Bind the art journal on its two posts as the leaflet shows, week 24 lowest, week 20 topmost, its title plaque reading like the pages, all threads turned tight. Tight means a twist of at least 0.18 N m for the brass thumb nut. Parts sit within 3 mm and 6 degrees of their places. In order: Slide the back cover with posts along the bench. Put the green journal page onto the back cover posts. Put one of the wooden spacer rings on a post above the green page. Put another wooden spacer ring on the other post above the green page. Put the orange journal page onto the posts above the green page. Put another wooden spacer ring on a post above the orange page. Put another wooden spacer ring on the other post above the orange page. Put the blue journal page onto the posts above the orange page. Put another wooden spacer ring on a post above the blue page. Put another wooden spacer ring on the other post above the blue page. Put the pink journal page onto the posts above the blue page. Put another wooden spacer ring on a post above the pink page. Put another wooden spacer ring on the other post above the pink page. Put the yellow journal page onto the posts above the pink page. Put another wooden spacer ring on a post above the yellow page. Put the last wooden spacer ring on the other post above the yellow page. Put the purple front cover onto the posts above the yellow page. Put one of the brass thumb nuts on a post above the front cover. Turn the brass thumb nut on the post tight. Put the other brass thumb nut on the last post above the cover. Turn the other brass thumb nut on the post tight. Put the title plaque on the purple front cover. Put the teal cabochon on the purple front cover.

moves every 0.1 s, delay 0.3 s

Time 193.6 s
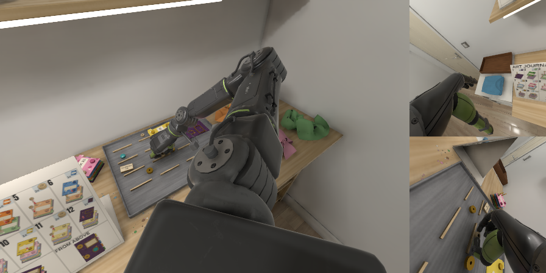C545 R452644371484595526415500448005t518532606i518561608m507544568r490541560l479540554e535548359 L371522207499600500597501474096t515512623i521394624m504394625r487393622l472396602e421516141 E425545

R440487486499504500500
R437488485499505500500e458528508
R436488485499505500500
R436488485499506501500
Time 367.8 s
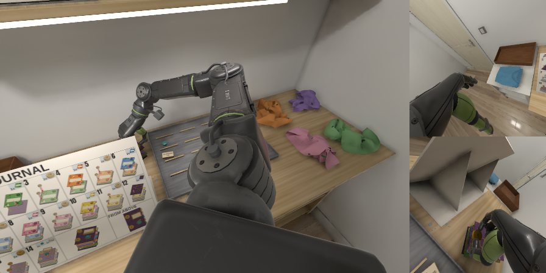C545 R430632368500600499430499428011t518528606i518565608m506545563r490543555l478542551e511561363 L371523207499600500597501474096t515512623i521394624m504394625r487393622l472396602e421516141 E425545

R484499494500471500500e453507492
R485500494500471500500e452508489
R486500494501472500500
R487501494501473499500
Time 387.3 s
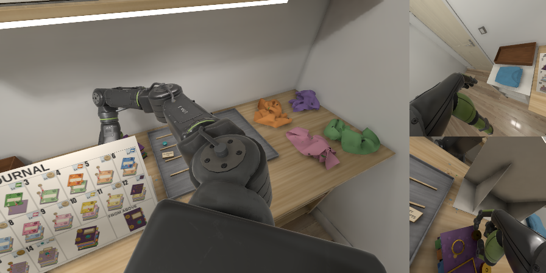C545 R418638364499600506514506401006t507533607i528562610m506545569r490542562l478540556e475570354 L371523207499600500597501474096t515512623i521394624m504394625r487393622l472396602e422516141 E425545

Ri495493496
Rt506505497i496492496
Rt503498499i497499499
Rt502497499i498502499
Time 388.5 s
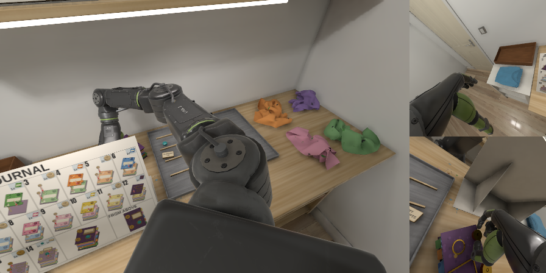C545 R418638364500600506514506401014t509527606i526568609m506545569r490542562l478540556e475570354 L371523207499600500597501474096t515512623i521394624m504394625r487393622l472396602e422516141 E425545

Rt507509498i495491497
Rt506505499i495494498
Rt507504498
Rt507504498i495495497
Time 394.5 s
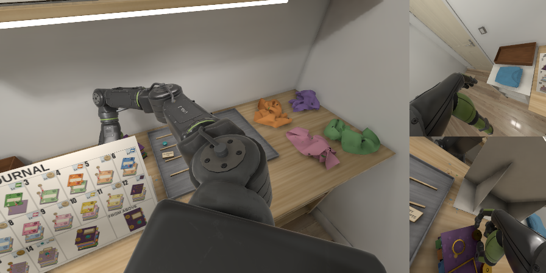C545 R418638364500600506514506401010t504530607i531564608m506545569r490542562l478540556e475570354 L371523207499600500597501474096t515512623i521394624m504394625r487393622l472396602e422516141 E425545

hold
Rt507504498i495495497
Rt507504498i494495497
Rt508504497i494495496
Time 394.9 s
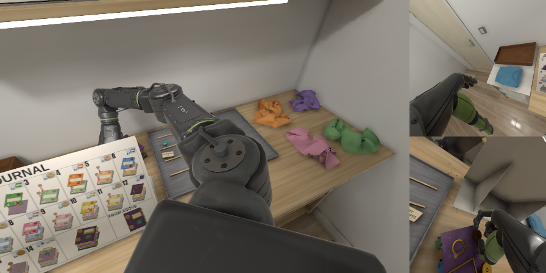C545 R418638364499600506514506401004t506534607i529561609m506545569r490542562l478540556e475570354 L371523207499600500597501474096t515512623i521394624m504394625r487393622l472396602e422516141 E425545

Rt509504497i494494496
Rt508504496i495493496
Rt507504496i495493496
Rt506505497
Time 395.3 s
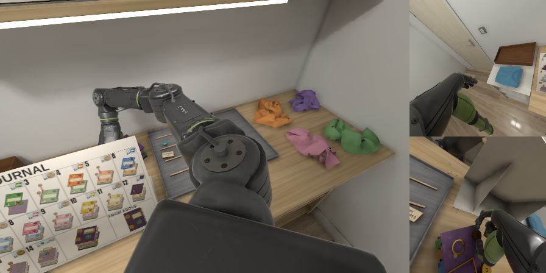C545 R418638365499600506514506401008t510532607i524564610m506545569r490542562l478540556e475570354 L371523207499600500597501474096t515512623i521394624m504394625r487393622l472396602e422516141 E425545

Rt502498499i498500499
Rt502497499i500503499
Rt500496500i500504500
Rt497497500i504503500
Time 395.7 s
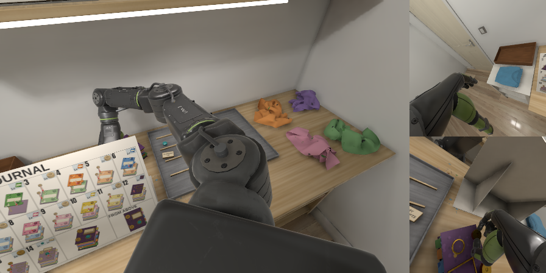C545 R418638365499600506514506401010t517530607i517565609m506545569r490542562l478540556e475570354 L371523207500600500597500474096t515512623i521394624m504394625r487393622l472396602e422516141 E425545

Rt491500500i508500500
Rt487502500i512497500
Rt488504500i510495500
Rt494505500i505494500
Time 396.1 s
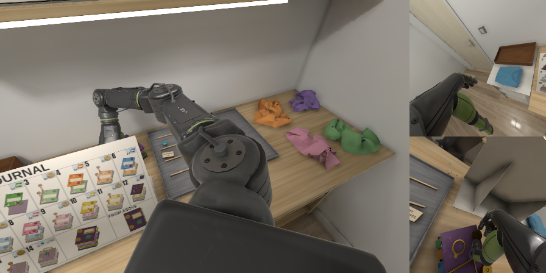C545 R418638364500600506514506401016t515526606i520569609m506545569r490542562l478540556e475570354 L371523207499600500597501474096t515512623i521394624m504394625r487393622l472396602e422516141 E425545

Rt501507500i499492499
Rt506509499i496491498
Rt507507499i495493498
hold
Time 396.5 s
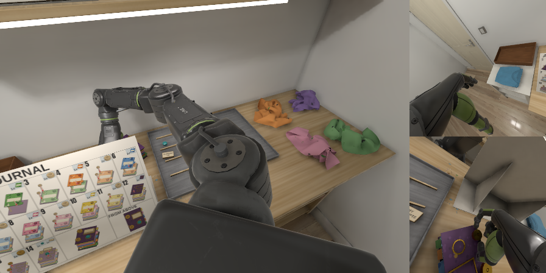C545 R418638364499600506514506401009t503531606i531563609m506545569r490542562l478540556e475570354 L371523207499600500597501474096t515512623i521394624m504394625r487393622l472396602e422516141 E425545

Rt507504498i495495497
Rt507504497i495495496
Rt508504497i494495496
Rt508504497i494495496
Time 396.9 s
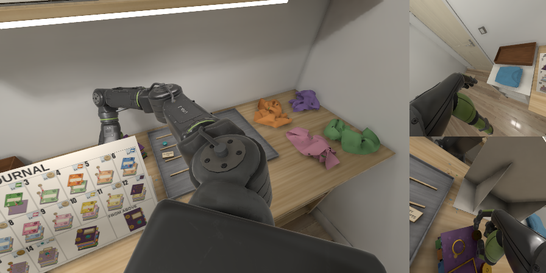C545 R418638365499600506514506401005t506533607i529561609m506545569r490542562l478540556e475570354 L371523207499600500597501474096t515512623i521394624m504394625r487393622l472396602e422516141 E425545

Rt508504496i494494496
Rt507505496i495493496
Rt506505497
Rt502498499i497499499
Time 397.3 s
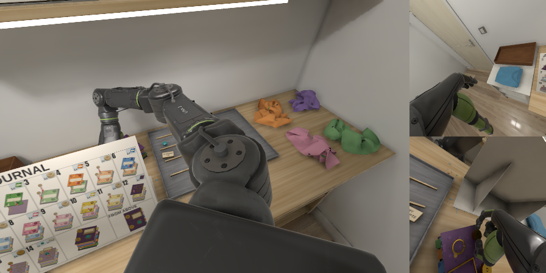C545 R418638365499600506514506401009t512532608i523565610m506545569r490542562l478540556e475570354 L371523207500600500597500474096t515512623i521394624m504394625r487393622l472396602e422516141 E425545

Rt502497499i499502499
Rt501496500i499504500
Rt499497500i502504500
Rt494499500i507501500
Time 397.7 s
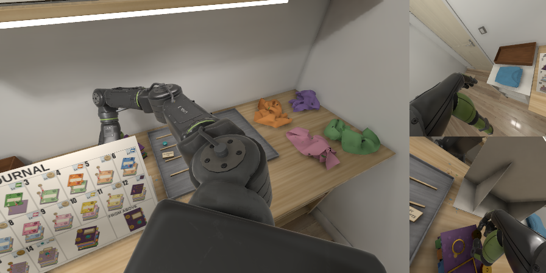C545 R418638364500600506514506401011t516529607i518565609m506545569r490542562l478540556e475570354 L371523207500600500597501474096t515512623i521394624m504394625r487393622l472396602e422516141 E425545

Rt488501500i511498500
Rt487503500i512495500
Rt491504500i507494500
Rt498506500i501493499
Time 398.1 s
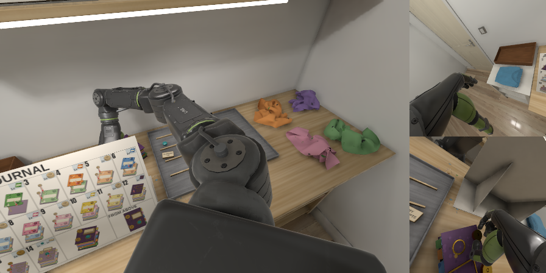C545 R418638364500600506514506401016t514526606i522569609m506545569r490542562l478540556e475570354 L371523207499600500597501474096t515512623i521394624m504394625r487393622l472396602e422516141 E425545

Rt504509499i496492498
Rt507509498i495492497
Rt506505499
Rt506504498i495495497
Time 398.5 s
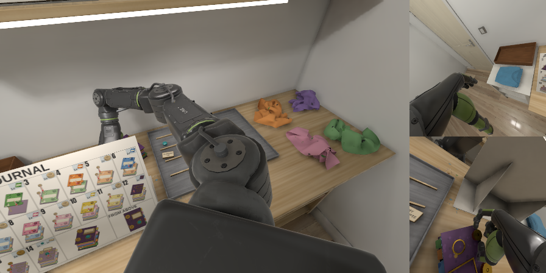C545 R418638364499600506514506401007t503531606i530562608m506545569r490542562l478540556e475570354 L371523207499600500597501474096t515512623i521394624m504394625r487393622l472396602e422516141 E425545

Rt507504498
Rt508504498i494495497
Rt508504497i494495497
Rt509504497i494494497
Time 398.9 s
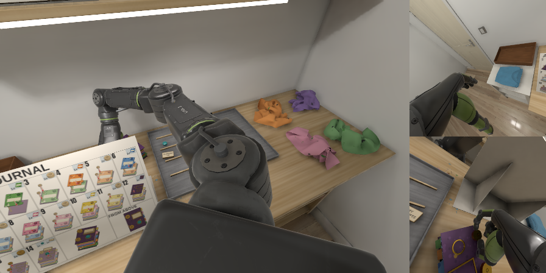C545 R418638364499600506514506401006t506533607i528562609m506545569r490542562l478540556e475570354 L371523207499600500597501474096t515512623i521394624m504394625r487393622l472396602e422516141 E425545

Rt508504496i494493496
Rt507505496
Rt506505496
Rt501498499i499500499
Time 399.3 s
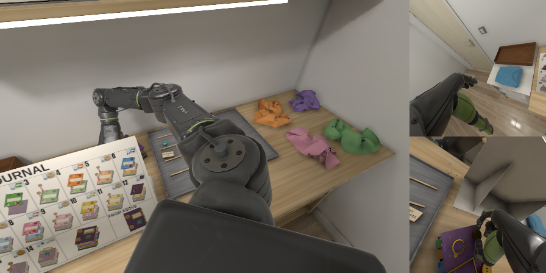C545 R418638365499600506514506401009t513531608i522565610m506545569r490542562l478540556e475570354 L371523207499600500597501474096t515512623i521394624m504394625r487393622l472396602e422516141 E425545

Rt501496500i500504500
Rt500496500
Rt496498500i505503500
Rt490500500i509499500
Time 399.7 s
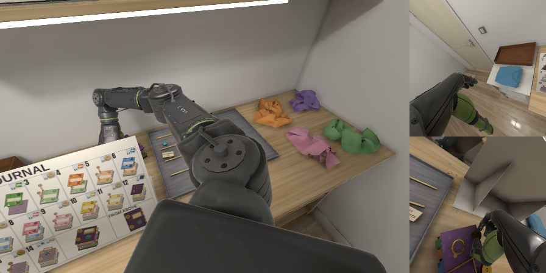C545 R418638364500600506514506401011t517529606i518565609m506545569r490542562l478540556e475570354 L371523207500600500597500474096t515512623i521394624m504394625r487393622l472396602e422516141 E425545

Rt486503500i512496500
Rt489504500i509495500
Rt496505500i504494499
Rt502508499i498492498
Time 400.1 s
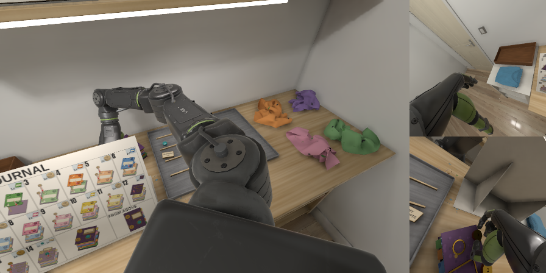C545 R418638365500600506514506401015t511527606i524568609m506545569r490542562l478540556e475570354 L371523207499600500597501474096t515512623i521394624m504394625r487393622l472396602e422516141 E425545

Rt506509498i495491497
Rt506506499
Rt506504499i496495498
Rt507504498i495495497
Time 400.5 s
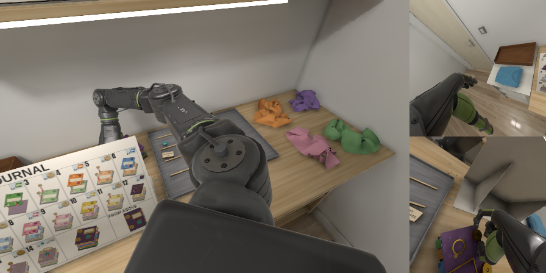C545 R418638364499600506514506401005t505533606i530561608m506545569r490542562l478540556e475570354 L371523207499600500597501474096t515512623i521394624m504394625r487393622l472396602e422516141 E425545

Rt507504498i494495497
Rt508504498i494495497
Rt508504497i494494497
Rt508504497i494494497
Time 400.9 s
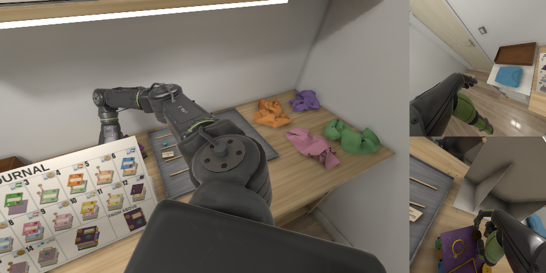C545 R418638365499600506514506401006t507533607i528562609m506545569r490542562l478540556e475570354 L371523207499600500597501474096t515512623i521394624m504394625r487393622l472396602e422516141 E425545

Rt508505496
Ri497493496
Rt502498499i498500499
Rt501497499i499503499
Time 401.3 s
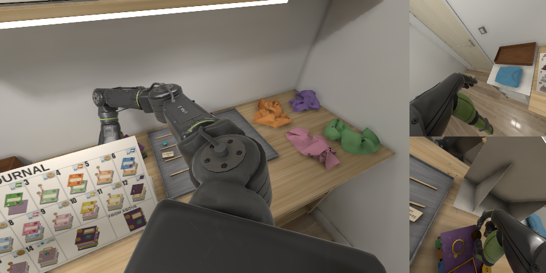C545 R418638365499600506514506401010t514531608i520565610m506545569r490542562l478540556e475570354 L371523207499600500597501474096t515512623i521394624m504394625r487393622l472396602e422516141 E425545

Rt500496500i500504500
Rt498497500i503503500
Rt493499500i508501500
Rt488502500i512497500
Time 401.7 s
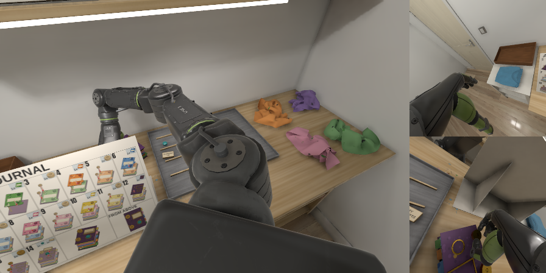C545 R418638364500600506514506401013t517528606i517567608m506545569r490542562l478540556e475570354 L371523207500600500597500474096t515512623i521394624m504394625r487393622l472396602e422516141 E425545

Rt487504500i511495500
Rt493505500i506494500
Rt500507499i500493499
Rt505509499i496492498
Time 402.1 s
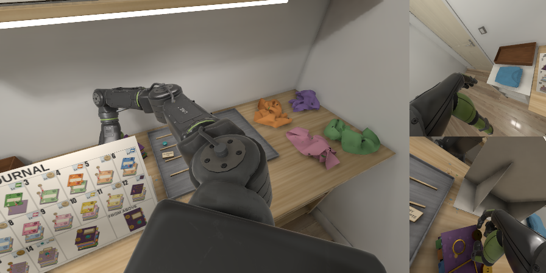C545 R418638365500600506514506401014t508527607i527567609m506545569r490542562l478540556e475570354 L371523207499600500597501474096t515512623i521394624m504394625r487393622l472396602e422516141 E425545

Rt506508498i495492497
Rt505505499
Rt506504498i495495497
Rt507503498i494495497
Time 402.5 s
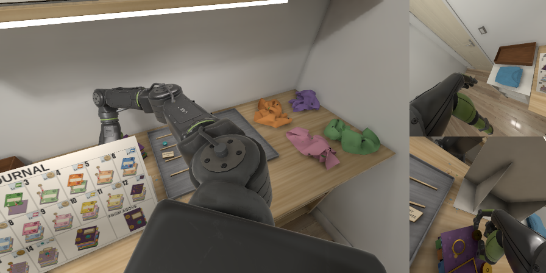C545 R418638365499600506514506401004t505534606i530561608m506545569r490542562l478540556e475570354 L371523207499600500597501474096t515512623i521394624m504394625r487393622l472396602e422516141 E425545

Rt508503498i494495497
Rt508504497i494495496
Rt508504497i494494497
Rt508504496i494493496
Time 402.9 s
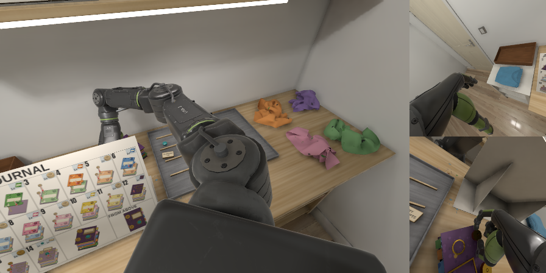C545 R418638365499600506514506401006t508533607i527563609m506545569r490542562l478540556e475570354 L371523207499600500597501474096t515512623i521394624m504394625r487393622l472396602e422516141 E425545

Rt507504497
Rt506505497
Rt502498499i499501499
Rt501496499i499504499
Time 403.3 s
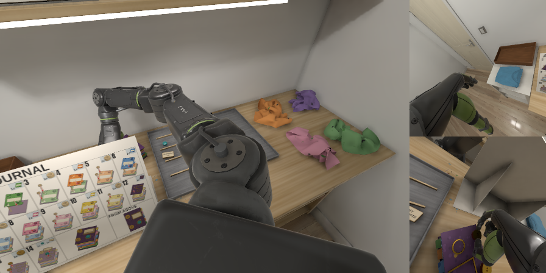C545 R418638365499600506514506401010t514531607i519565609m506545569r490542562l478540556e475570354 L371523207500600500597501474096t515512623i521394624m504394625r487393622l472396602e422516141 E425545

Rt499497500i501504500
Rt494498500i505502500
Rt489501500i510499500
Rt487503500i512496500
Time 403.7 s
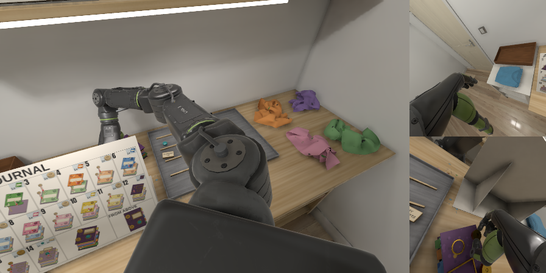C545 R418638364500600506514506401014t517528606i518567608m506545569r490542562l478540556e475570354 L371523207500600500597501474096t515512623i521394624m504394625r487393622l472396602e422516141 E425545

Rt491504500i509495500
Rt497506499i503493499
Rt503508499i497492498
Rt506509498i495491497
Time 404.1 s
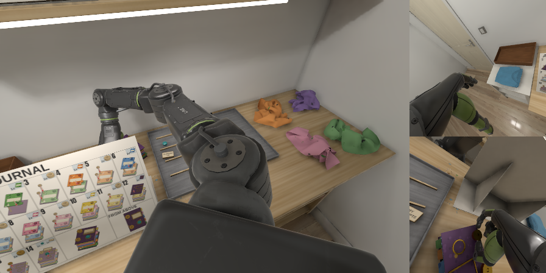C545 R418638365500600506514506401013t505528606i529566609m506545569r490542562l478540556e475570354 L371523207499600500597501474096t515512623i521394624m504394625r487393622l472396602e422516141 E425545

Rt506505499i495494498
Rt506504499
Rt507504498i495495497
Rt507504498i494495497
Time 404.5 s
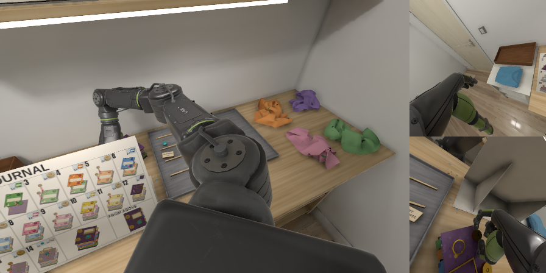C545 R418638364499600506514506401004t505534606i530561608m506545569r490542562l478540556e475570354 L371523207499600500597501474096t515512623i521394624m504394625r487393622l472396602e422516141 E425545

Rt508504498i494495497
Rt509504497i494494497
Rt508504496i495493496
Rt507505496i496493496
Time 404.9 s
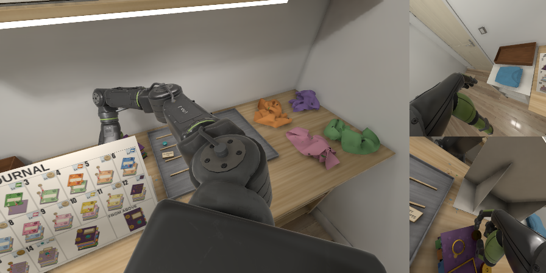C545 R418638365499600506514506401007t509532607i526564609m506545569r490542562l478540556e475570354 L371523207499600500597501474096t515512623i521394624m504394625r487393622l472396602e422516141 E425545

Ri497493496
Rt502498499i498500499
Rt501497499i499503499
R501500499t501496500i500505500
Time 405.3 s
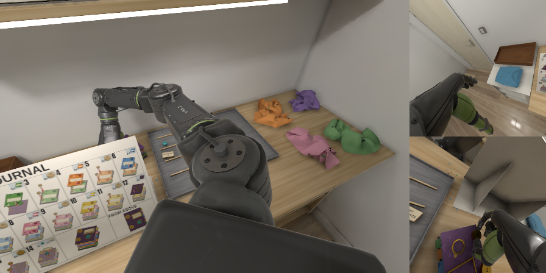C545 R418638365499600506514506401010t516530607i519565609m506545569r490542562l478540556e475570354 L371523207500600500597500474096t515512623i521394624m504394625r487393622l472396602e422516141 E425545

Rt497497500i504503500
Rt492500500i509500500
Rt487502500i512496500
Rt488504500i510495500
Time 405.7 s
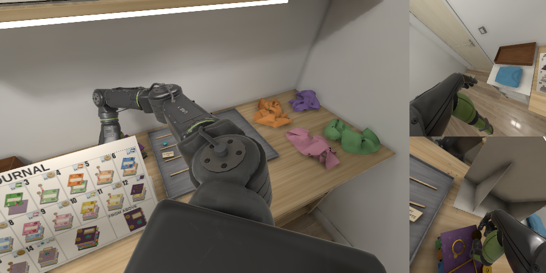C545 R418639365500600506514506401015t517527606i518568608m506545569r490542562l478540556e475570354 L371523207499600500597501474096t515512623i521394624m504394625r487393622l472396602e422516141 E425545

Rt494505500i504494500
Rt501507499i499493499
Rt505509499i495491498
Rt507507499
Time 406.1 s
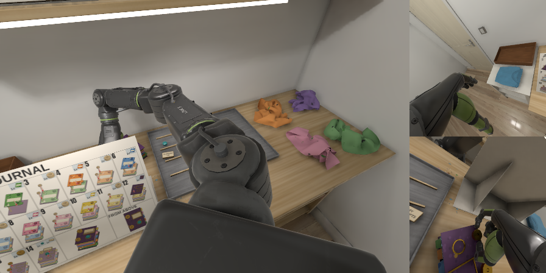C545 R418639364500600506514506401011t504529606i531565608m506545569r490542562l478540556e475570354 L371523207499600500597501474096t515512623i521394624m504394625r487393622l472396602e422516141 E425545

Ri496494498
Rt507504498i495495497
Rt507504497i494495496
Rt508504497i494495496
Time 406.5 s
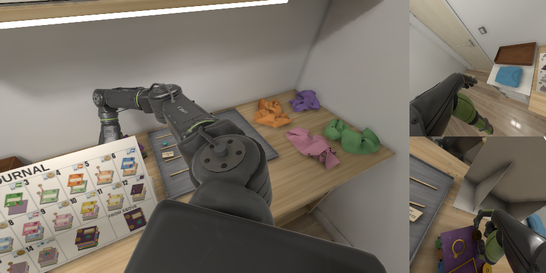C545 R418638364499600506514506401004t505534607i529561609m506545569r490542562l478540556e475570354 L371523207499600500597501474096t515512623i521394624m504394625r487393622l472396602e422516141 E425545

Rt508504497i494494496
Rt508504496i494493496
Rt508504496i495493496
Ri496492496
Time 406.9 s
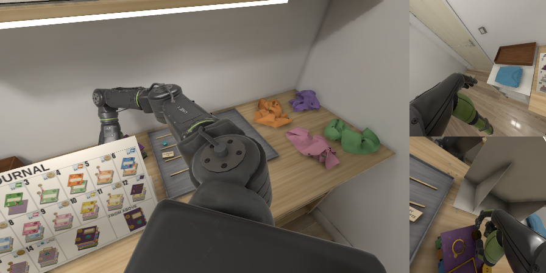C545 R418638365499600506514506401008t510532607i525564610m506545569r490542562l478540556e475570354 L371523207499600500597501474096t515512623i521394624m504394625r487393622l472396602e422516141 E425545

Rt503498499i498499499
Rt501497499i499502499
Rt501496500i500504500
Rt498497500i502504500
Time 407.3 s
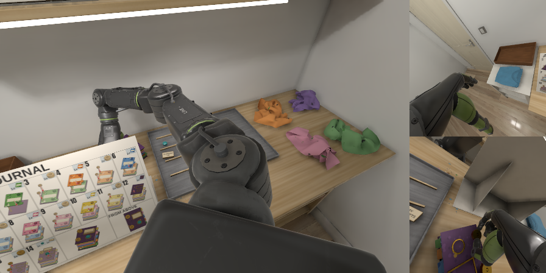C545 R418638364499600506514506401010t517530607i518565609m506545569r490542562l478540556e475570353 L371523207500600500597500474096t515512623i521394624m504394625r487393622l472396602e422516141 E425545

Rt494499500i507501500
Rt488502500i511498500
Rt487503500i512495500
Rt491504500i507495499
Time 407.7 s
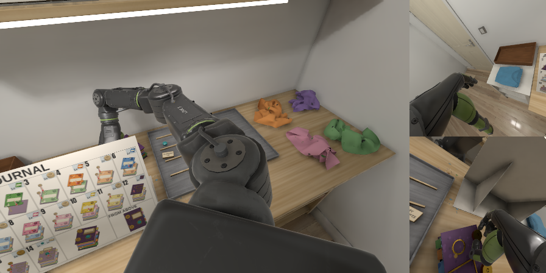C545 R418639364500600506514506401016t516526606i518569609m506545569r490542562l478540556e475570354 L371523207499600500597501474096t515512623i521394624m504394625r487393622l472396602e422516141 E425545

Rt498506500i501493499
Rt504509499i496492498
Rt507509499i495491498
Rt506505499
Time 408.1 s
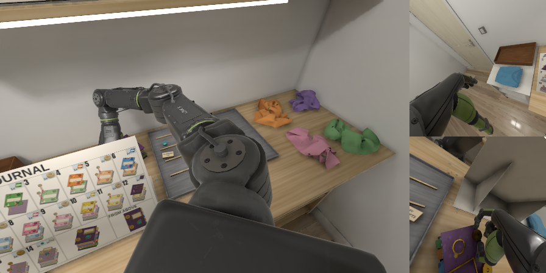C545 R418639364500600506514506401010t503530606i531564608m506545569r490542562l478540556e475570354 L371523207499600500597501474096t515512623i521394624m504394625r487393622l472396602e422516141 E425545

Rt507504498i496495497
Ri494495497
Rt508504498
Rt508504497i494495497
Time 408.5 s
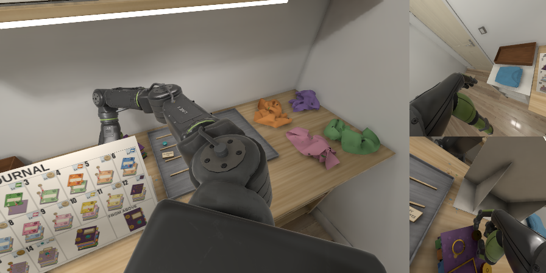C545 R418638364499600506514506401004t505534607i529561609m506545569r490542562l478540556e475570354 L371523207499600500597501474096t515512623i521394624m504394625r487393622l472396602e422516141 E425545

Rt509504497i494494497
Rt509504496
Rt508505496i496493496
hold
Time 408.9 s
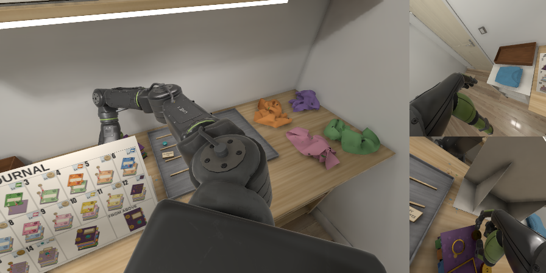C545 R418638365499600506514506401008t510532608i524564610m506545569r490542562l478540556e475570354 L371523207499600500597501474096t515512623i521394624m504394625r487393622l472396602e422516141 E425545

Rt502498499i498501499
Rt501496499i499504499
Rt500496500
Rt495498500i504503500
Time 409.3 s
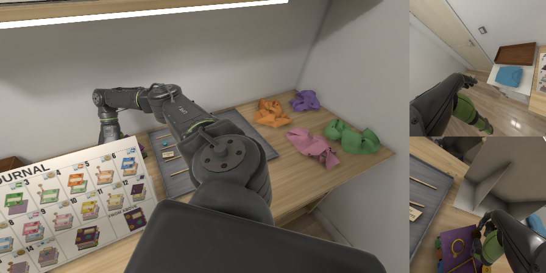C545 R418638364499600506514506401010t517530607i518565609m506545569r490542562l478540556e475570354 L371523207500600500597500474096t515512623i521394624m504394625r487393622l472396602e422516141 E425545

Rt490500500i509499500
Rt487503500i513496500
Rt489504500i509494500
Rt496505500i504494500
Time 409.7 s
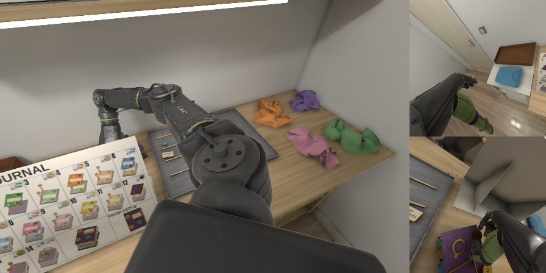C545 R418639365500600506514506401016t515526606i520569608m506545569r490542562l478540556e475570354 L371523207499600500597501474096t515512623i521394624m504394625r487393622l472396602e422516141 E425545

Rt502508499i498492499
Rt506509498i495491497
Rt506506499
Rt506504499
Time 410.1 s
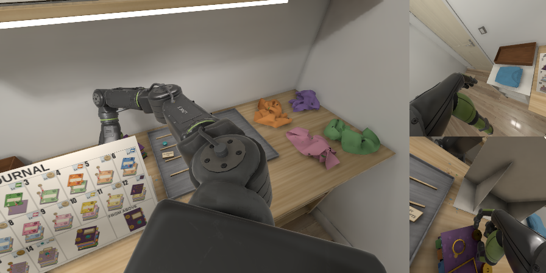C545 R418639364500600506514506401008t503531606i531563608m506545569r490542562l478540556e475570354 L371523207499600500597501474096t515512623i521394624m504394625r487393622l472396602e422516141 E425545

Ri495495497
Rt507504498i494495497
Rt508504498i493496497
Rt509503497i494495496
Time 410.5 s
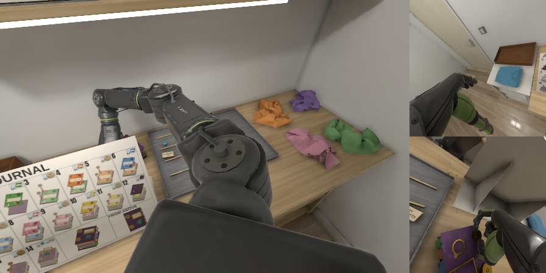C545 R418638364499600506514506401005t506533607i529561609m506545569r490542562l478540556e475570354 L371523207499600500597501474096t515512623i521394624m504394625r487393622l472396602e422516141 E425545

Rt509504497i494494496
Rt508504496i495493496
hold
Rt503498499i498499499
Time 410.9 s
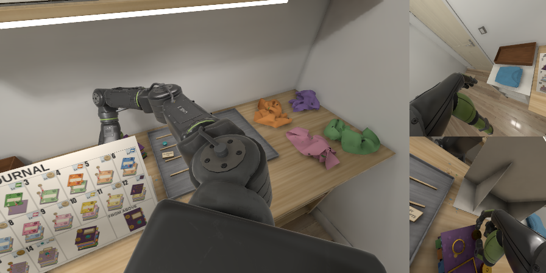C545 R417638365499600506514506401008t512532607i523565609m506545569r490542562l478540556e475570354 L371523207499600500597501474096t515512623i521394624m504394625r487393622l472396602e422516141 E425545

Rt501497499i499502499
Rt501496500i500504500
Rt498497500i503503500
Rt492499500i507501500
